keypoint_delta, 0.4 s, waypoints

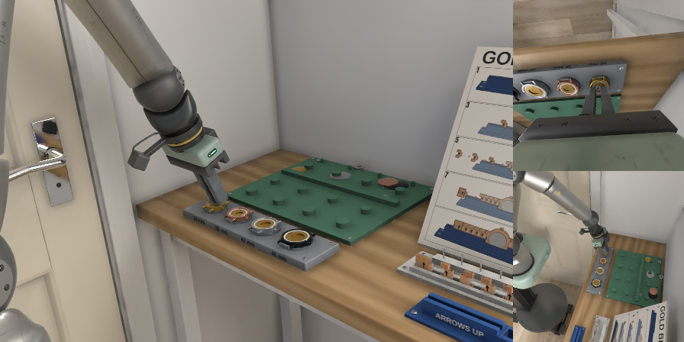R -102 371 883, 27 93 25, -67 0 74, 9. Camera 404, -3 35 94, 100 9 0

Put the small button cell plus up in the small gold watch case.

R500501500504501495496501504
